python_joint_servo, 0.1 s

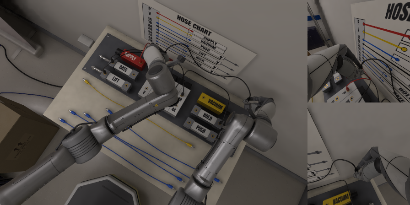R joints 61 14 13 58 6 -72 46, 904 -309 209, 29 43 -85, 81 -59 -3, 1, tips 16 38 135, 18 62 136, 7 49 68, -11 46 61. L joints 73 -2 -18 36 -16 -82 113, 902 71 208, 50 -16 -85, -32 -95 -1, 1, tips 17 -39 134, 17 -63 135, 7 -48 68, -11 -47 60. Torso joints 790. Base. Camera 529 -104 1087, 20 12 -97, 51 -86 0
right.servo_j([1.061, 0.247, 0.220, 1.004, 0.097, -1.265, 0.807])
right.gripper.move(0.001)
right.move_thumb(0.016, 0.038, 0.135)
right.move_index(0.018, 0.062, 0.136)
right.move_middle(0.007, 0.049, 0.068)
right.move_ring(-0.011, 0.046, 0.061)
left.servo_j([1.270, -0.041, -0.319, 0.637, -0.280, -1.432, 1.973])
left.gripper.move(0.001)
left.move_thumb(0.017, -0.039, 0.134)
left.move_index(0.017, -0.063, 0.135)
left.move_middle(0.007, -0.048, 0.068)
left.move_ring(-0.011, -0.047, 0.060)
torso.move(0.790)
base.move(0.000, 0.000, 0.000)

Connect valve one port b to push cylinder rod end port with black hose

right.servo_j([0.895, 0.211, 0.180, 1.244, 0.110, -1.276, 0.909])
right.gripper.move(0.000)
right.move_thumb(0.016, 0.053, 0.130)
right.move_index(0.020, 0.047, 0.130)
left.servo_j([1.189, -0.031, -0.471, 0.731, -0.257, -1.471, 2.166])
left.gripper.move(0.000)
left.move_thumb(0.019, -0.047, 0.132)
left.move_index(0.018, -0.055, 0.133)
torso.move(0.789)
